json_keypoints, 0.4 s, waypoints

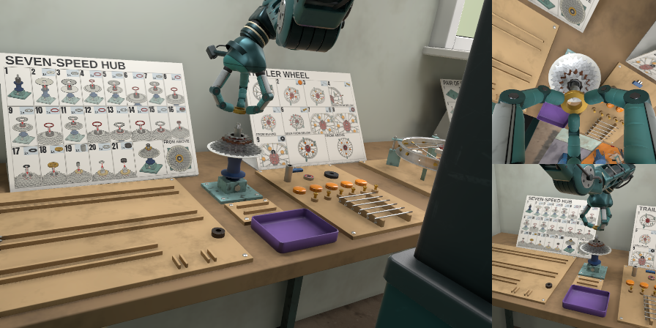R 562 -163 185, 0 0 -100, -7 -100 0, 33, tips 0 -25 135, 22 13 136, -21 12 135. Base. Camera -198 317 367, 79 -53 -32, -52 -84 11
{"arm": {"points": [561.7, -163.8, 304.7, 563.9, -136.7, 184.8, 560.2, -190.0, 184.6], "thumb": [0.0, -24.9, 135.3], "index": [22.3, 12.9, 135.7], "middle": [-21.2, 12.2, 135.1]}, "base": [0.0, 0.0, 0.000]}

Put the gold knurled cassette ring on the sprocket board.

{"arm": {"points": [545.2, -21.6, 262.3, 547.4, -2.4, 142.3, 543.9, -40.9, 142.3], "thumb": [0.0, -19.2, 132.4], "index": [12.9, 7.2, 130.6], "middle": [-13.4, 7.9, 130.8]}}
